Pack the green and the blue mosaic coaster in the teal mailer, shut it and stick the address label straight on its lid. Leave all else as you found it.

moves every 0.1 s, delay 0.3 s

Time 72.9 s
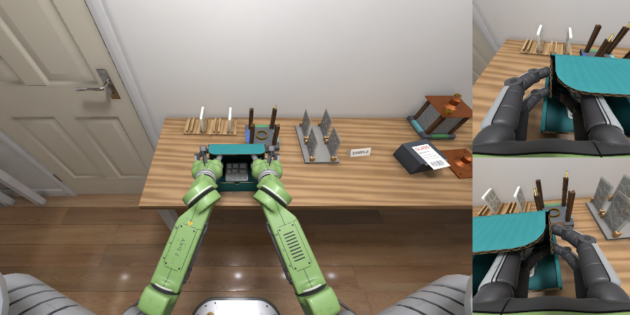C552 R525652366502540592600503496000t518493646i518506646m482507646r482494645e553637238 L478652366496540592600497505000t518506646i518492646m482493646r482506646e452644239 E500552

R500506497506500500500 L500506497506500500500
hold
hold
hold
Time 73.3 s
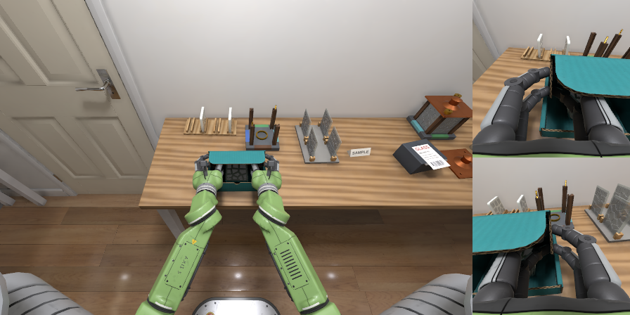C552 R525655364502528596600503497000t518493646i518506646m482507646r482494645e555640234 L478655364496529596600497505000t518505646i518492646m482493646r482506646e449645234 E500552

Rt500508496i500489495m500489495r500510496
Rt500501500i500499500m500499500r500501500
Rt500499500i500501500m500501500r500499500
Rt500499500i500501500m500501500r500498500
Rt500498499i500502499m500501499r500498499
Rt500497499i500502499m500501499r500497499
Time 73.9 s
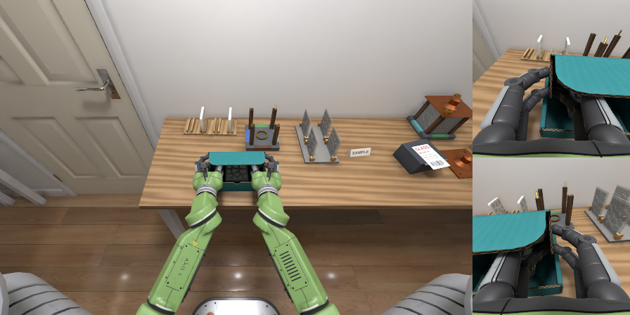C552 R525655364502527596600503497000t518492647i518507647m482508647r482493646e555640234 L478655364496528596600497505000t518506646i518492646m482493646r482506646e449645233 E500552

Rt500492500i500510499m500507499r500491500
Rt500487500i500514500m500514499r500486501
Rm500514499
Rt500494500m500507500r500492501
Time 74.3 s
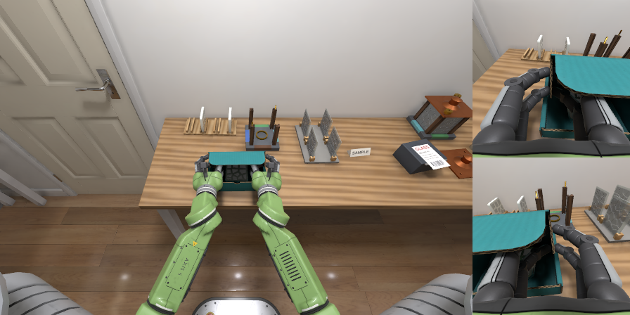C552 R525655365502527596600503497005t518489646i518510646m482512647r482491645e555640234 L478655364496528596600497505000t518505646i518492646m482493646r482506646e449645233 E500552

hold
Rm500499501
R500498495499500500500
R500497488497499499500
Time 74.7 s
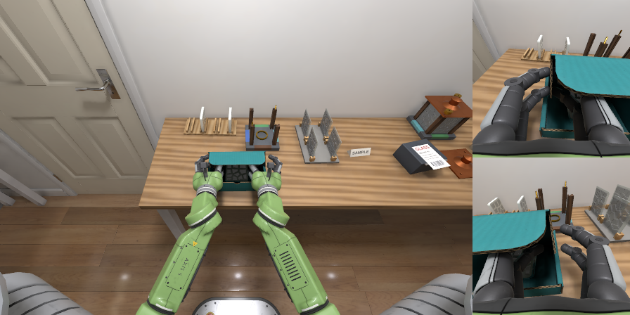C552 R525655365502527596600503497030t518477646i518523646m482525646r482478646e555640234 L478655364496528596600497505000t518506646i518492646m482493646r482506646e449645233 E500552

R501495481493498498500
R501493476487498498500
R501491474483497498500
R500489475483496496500
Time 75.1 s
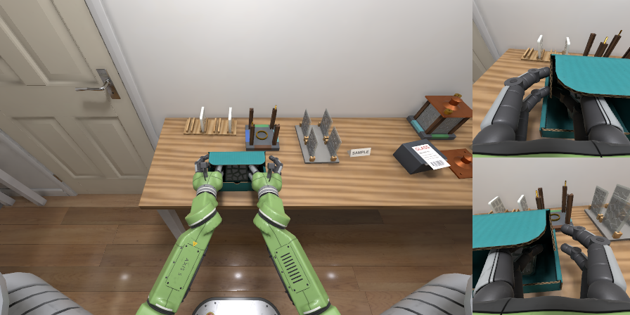C552 R525655361501530595600502498031t518477646i518523646m482524647r482477647e556639230 L478655364496528596600497505000t518506646i518492646m482493646r482506646e449645233 E500552

R498486476484495493500
R497482476484493491500
R496481479485491489500e497493509 Le500499500
R494481484488488486500e495497514
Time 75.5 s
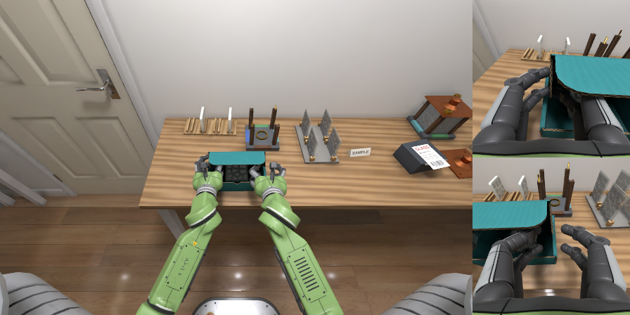C552 R526652351499549587600498502031t518477646i518523646m482524647r482477647e558634228 L478655364496528596600497505000t518506646i518492646m482493646r482506646e449645233 E500552

R492482491491485483500e496498509 Le500503500
R490485499493482480500
R488487504495479479500
R487488507497478479500
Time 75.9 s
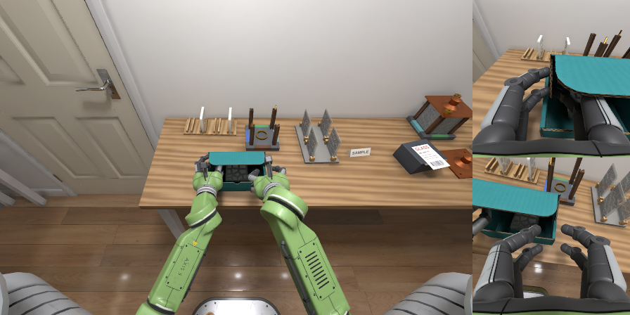C552 R524645342498566575597483517031t518477646i518523646m482524647r482477647e557631230 L478655364496528596600497505000t518506646i518492646m482493646r482506646e449645233 E500552

R488489507498478479500
R488488507498478479500
R487488507498478480500
R487489507498478480500
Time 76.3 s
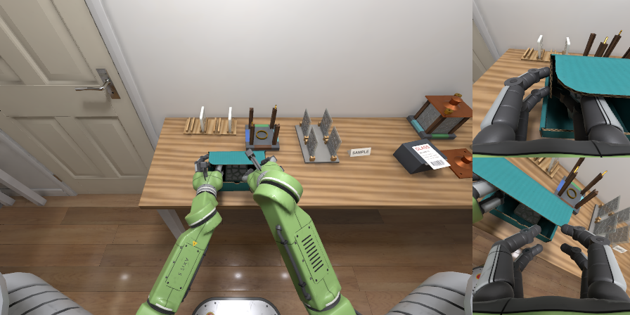C552 R518638343498572569574454549031t518477646i518523646m482524647r482477647e552627240 L478654364496528596600497505000t518506646i518492646m482493646r482506646e449645233 E500552

R487489507498478480500
R488489508498478480500
R490491511498481483500
R492494515499486486500
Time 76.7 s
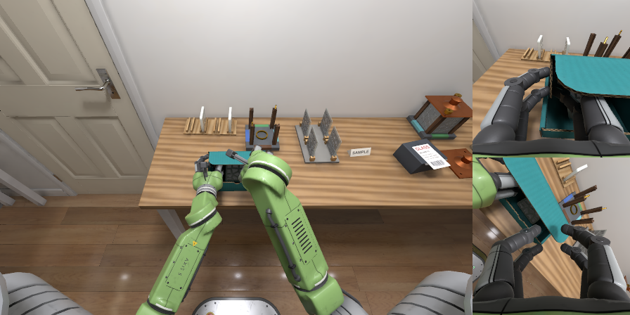C552 R513633346498574567537438570031t518477646i518523646m482524647r482477647e547625248 L478654364496528596600497505000t518506646i518492646m482493646r482506646e449646233 E500552

R495498518499491491500
R498505518500496496500
R500510514 Li500520489r500482491
R500513507
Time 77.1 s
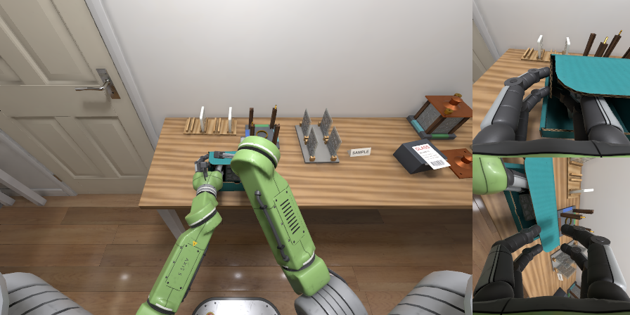C552 R509630351499576565505435576031t518477646i518523646m482524647r482477647e544623254 L478654364496528596600497505000t518506646i518492646m482493646r482506646e449646233 E500552

R500511503
L500501500500500499500
R500501499
hold
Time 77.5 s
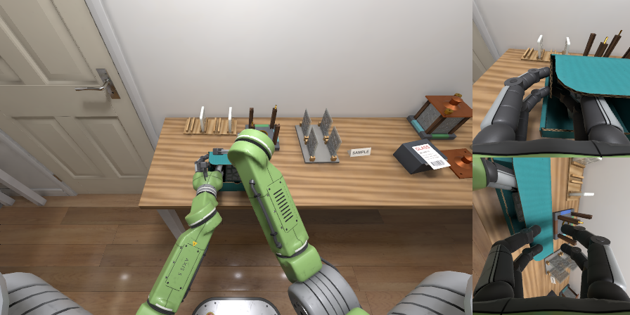C552 R508634357500576565499435576031t518477646i518523646m482524647r482477647e542623258 L478654364496528596600497505000t518506646i518492646m482493646r482506646e449645233 E500552

Rt500499501
L500500500
hold
R499500500t500498500
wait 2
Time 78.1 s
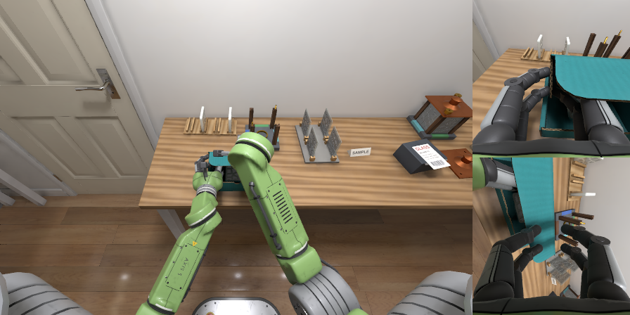C552 R508635357500576565500435576030t518477647i518523646m482524647r482477647e542624258 L478655364496528596600497505000t518506646i518492646m482493646r482506646e449646233 E500552

hold
Rt500498501 Lt500487494i500516492m500518491r500486493
Lt500496498i500506498m500506498r500495498
Lt500501500i500499500m500499500r500501500
Lt500501500i500499500m500499500r500501500
L500500500t500501500i500498500m500499500r500502500
Lt500502500i500498500m500499500r500502500
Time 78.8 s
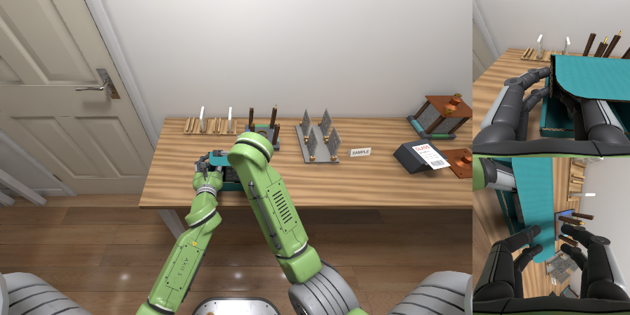C552 R508635357500576565500435576030t518477647i518523646m482524647r482477647e542624258 L478655364496528596600497505000t518506647i518492646m482492647r482507646e449646233 E500552

Lt500506499i500494500m500496499r500506500
Lt500512499i500491500m500491499r500509500
Lt500512499i500493500m500491499
Rt500498500 Lt500509499i500497500
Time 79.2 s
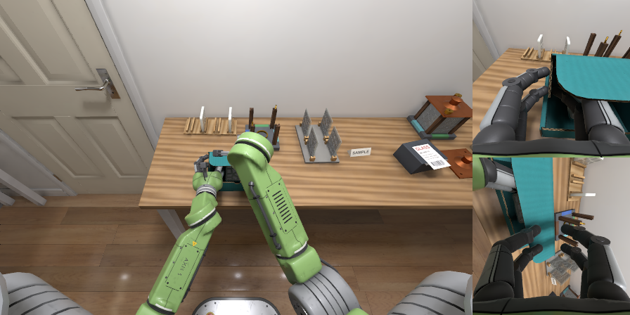C552 R508635357500576565500435576031t518477647i518523646m482524647r482477647e542624258 L478655364496528596600496505006t518510647i518488646m482488647r482510646e449646233 E500552

L500498498t500505500m500499500
L500496490500501501500t500502500m500502500
R500500499500499500500 L499494481t500499501
L494492476499501501500t500498501
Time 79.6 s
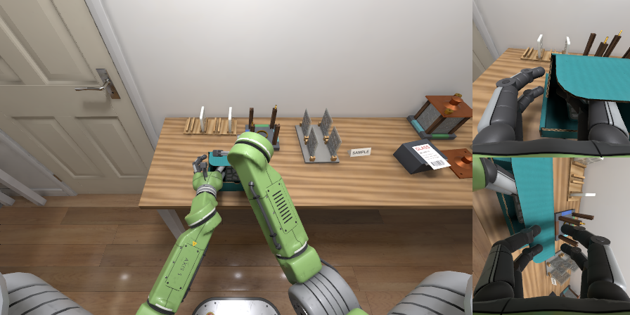C552 R508635357500576565500435576031t518477646i518523646m482524647r482477647e542624257 L478655363496528596600496505024t518523646i518482646m482480646r482517646e449645233 E500552

R500500499500500500500 L488491477497501501500t500497500
Rt501497501 L477491487494501501500t500497500
L469492498492501501500t500497500
R501500499 L470492506490501501500
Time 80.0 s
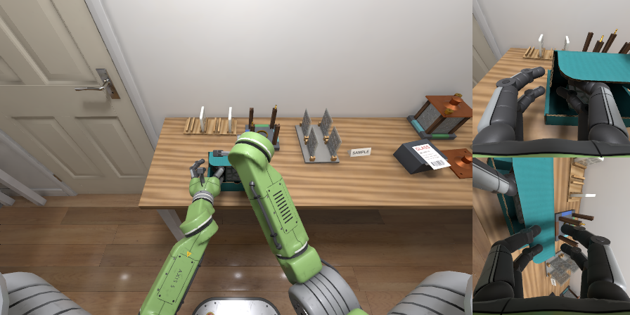C552 R508635357499576565499435576030t518477646i518523646m482524647r482477647e542624258 L475652355498530595600498503023t518521646i518482646m482482646r482517646e445643225 E500552

L477492511488501501500
Rt500498501 L487489519486501500500
Rt499498501 L495487525484500500500
Re500499500 L500487529483500500500e509494562
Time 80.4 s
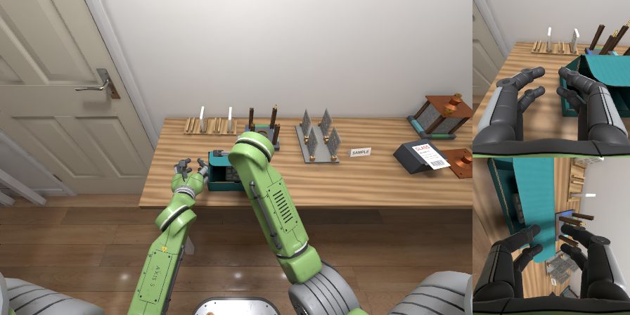C552 R508635357499576565499435576031t519476647i518523646m482524647r482477647e542624258 L463649356499543590600500501020t518518646i518482646m482482646r482517646e450641227 E500552

L503487530482501499500
L507487532482503497500
L513489532483505495500
Rt500499500 L522493531485507491500
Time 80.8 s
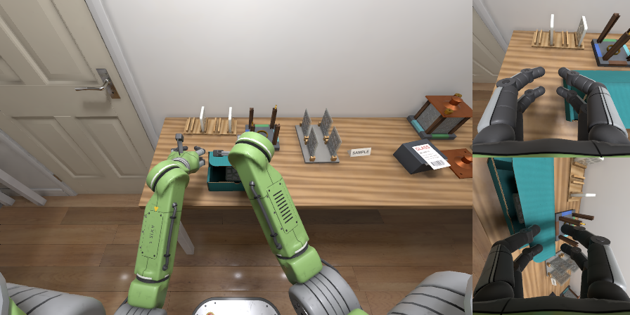C552 R508635357499576564499436576032t518475647i518523646m482524647r482477647e542624257 L462644368501564577600499500020t518518646i518482646m482482646r482517646e454638251 E500552

L529497529487509487500
Rt500500499 L533499527488511485500
L535501525489511484500
L537505523491510485500
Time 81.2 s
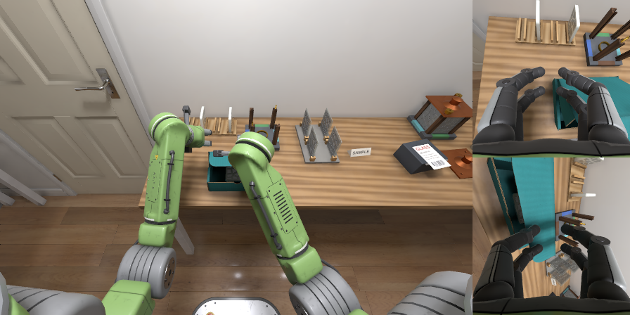C552 R508635357499576565499435576032t518475647i518523646m482524647r482477647e542624257 L471642382517579559599485492020t518518646i518482646m482482646r482517646e455627276 E500552

Rt500500501 L537510520493509487500
L536516513495506491500
L534522505498503495500
L531523500
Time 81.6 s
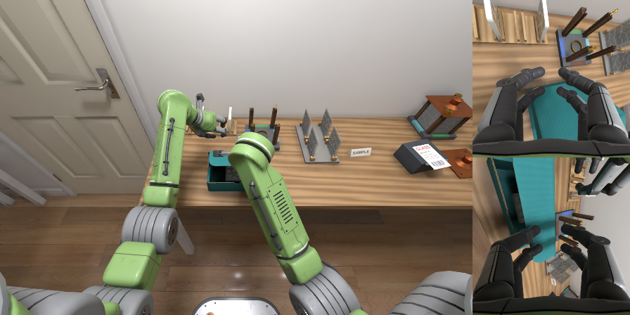C552 R508635356499576565499435576031t518476646i518523646m482524647r482477647e542624257 L485643391540580545592465482020t518518646i518482646m482482646r482517646e456619288 E500552

L524520499
L514512498
hold
hold
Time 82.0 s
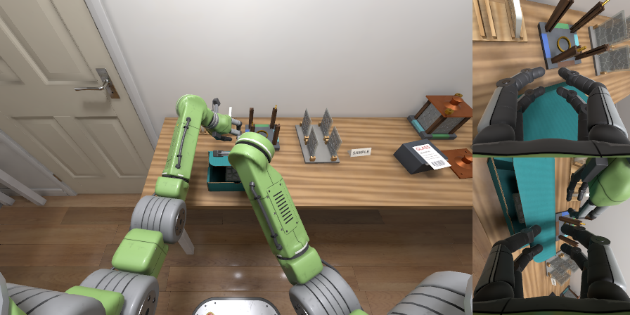C552 R508635356499576565499435576030t518477647i518523646m482524647r482477647e542624257 L500652394547579540588458479020t518518646i518482646m482482646r482517646e460618294 E500552

Rt500498500
hold
hold
hold
L499499499
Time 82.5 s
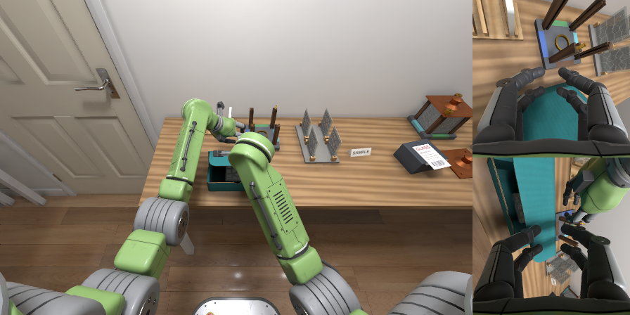C552 R508635356499576565499435576031t518477647i518523646m482524647r482477647e542624257 L501654394547579540588458479020t518518646i518482646m482482646r482517646e461619293 E500552

hold
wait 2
L501509499
L501520499
L501526499
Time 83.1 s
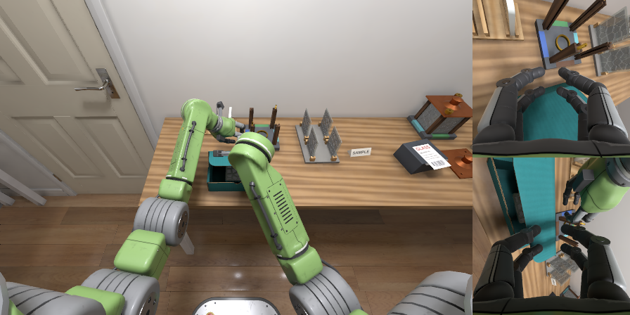C552 R508635356499576565499435576031t518477647i518523646m482524647r482477647e542624257 L501654394547579540588458479020t518518646i518482646m482482646r482517646e461619293 E500552

R500501499 L500525498
R500506500 L500520496
R500511500 L500514495500499500500
R500513502 L500507497
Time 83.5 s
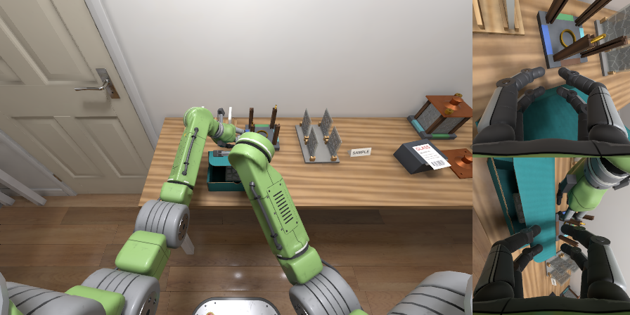C552 R508635356499576565499435576031t518477647i518523646m482524647r482477647e542624257 L502663394547579540588458479020t518518646i518482646m482482646r482517646e461621293 E500552

R500514503
R500514504t500497501 Lr500501500
R500514505
R500514505 Lm500500501
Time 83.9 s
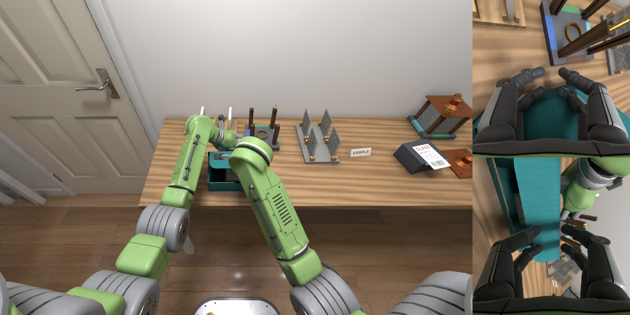C552 R508641358499576564499436576030t518477646i518523646m482524647r482477647e543626256 L502668393546579541589458480020t518518646i518482646m482482646r482518646e461623292 E500552

R501515503 Lr500500501
R501517501t500501500m500499500
R500515498
R500515496m500498499r500499501
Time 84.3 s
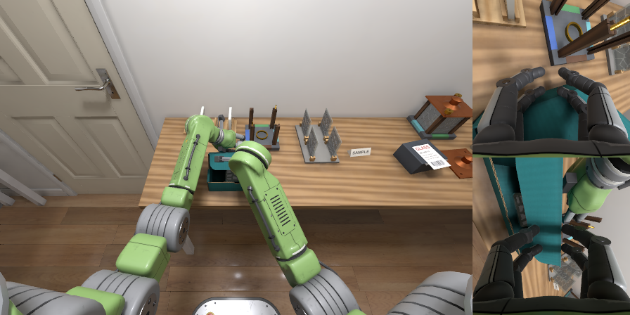C552 R508646359499576564499436576033t518475647i518524646m482525647r482476646e543627257 L502668393546579541589458480020t518518646i518482646m482482647r482518646e461623292 E500552

R500515496t500501499
R500515496r500499501
R500515496i500499500m500498500r500499501
R500515496t500501500 Lr500500499
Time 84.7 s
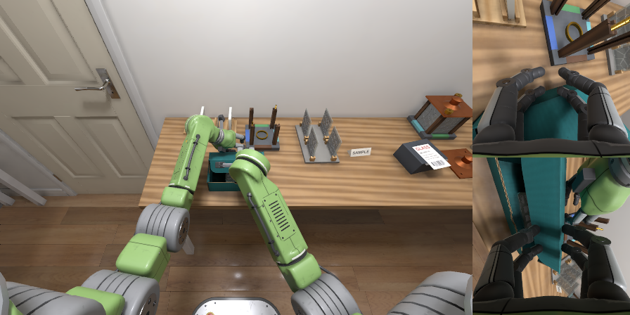C552 R508652358500577564499436576033t518476647i518524646m482524646r482476646e544629254 L502668393546579540589458480020t518518646i518482646m482482647r482518647e461623292 E500552

R500513497t500503499i500496499m500496499r500505499
R500512498t500507498i500491498m500492498r500510497
R500511497 Lm500499499
R500508494i500493499
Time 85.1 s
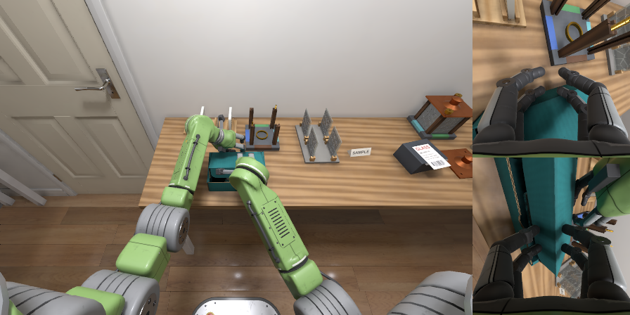C552 R508658357499576565499435576033t518475647i518524646m482524646r482475647e545631252 L502668393546579540589458480020t518518646i518482646m482482647r482518646e461623292 E500552

R500504490
R500504487t500503499i500493498
R500504487i500494498r500504499 L500497498
R500508489t500500501i500497499m500497500r500502500 L497487499
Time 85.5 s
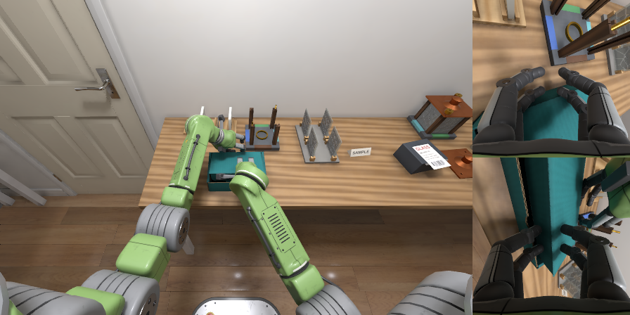C552 R508661355499576565499435576028t518479646i518522646m482522646r482479646e546632250 L502668393546579540589458480020t518518646i518482646m482482646r482518646e461623291 E500552

R500511491t500496502i500504501m500504501r500493502 L494474500
R500514494i500505502 L490461501m500501500
R500514497i500504501m500504501 L488454500500501500500
R500514499 L483456496502504501500
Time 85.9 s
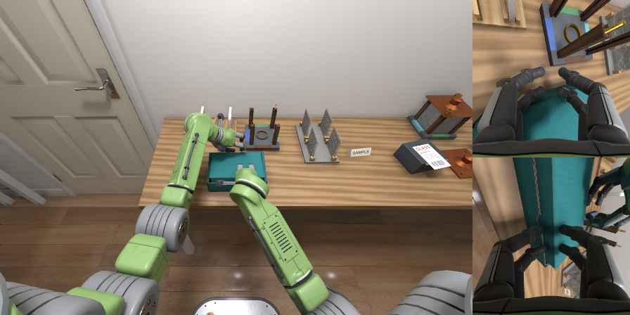C552 R508664350499576565499435576024t518480646i518520646m482521646r482483645e548632246 L501664393546579541589458480020t518518646i518482646m482481646r482518646e460623291 E500552

R500513499 L477462490505507503500
R500508500 L469472481508511506500
R500503500m500499500 L463480474511514508500
Ri500499500 L460485470513516509500
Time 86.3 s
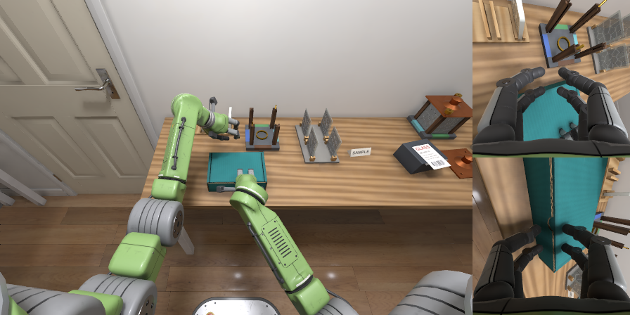C552 R508671349499576565499435576032t518477647i518525647m482525647r482477647e549634244 L493644391547578541588461474020t518518646i518482646m482482646r482518646e457617292 E500552

R500500499m500498500 L459488469513517510500
R500490497i500498500m500497500 L459489469513518510500
R500478496i500497500 L462489471512517509500
R502467495 L469491476510513508500
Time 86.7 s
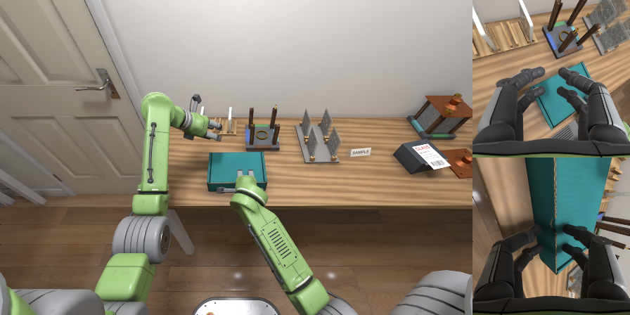C552 R508671350499576565499435576033t518477647i518526647m482526647r482477647e549634244 L478637381546576545585477452020t518518646i518482646m482482646r482518646e452620284 E500552

R507463494501501501500 L477493482507510506500
R518464498502503503500 L488496489504506503500
R530468502503505504500
R540471506504507506500
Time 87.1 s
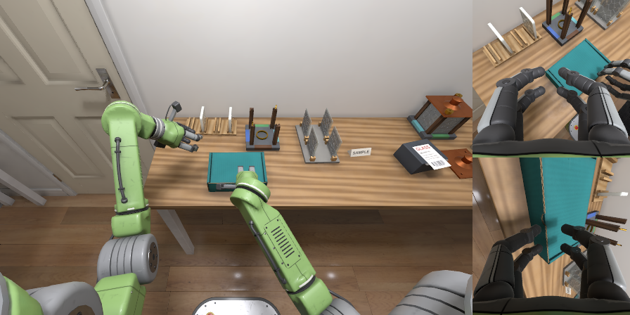C552 R510659348499576565500435576030t518477647i518523647m482523647r482477647e550631244 L463633369547574548573498431020t518518646i518482646m482482646r482518646e446624273 E500552

R545472508505507507500
R546472508506507507500
R544473507506508506500
R537479506505507505500
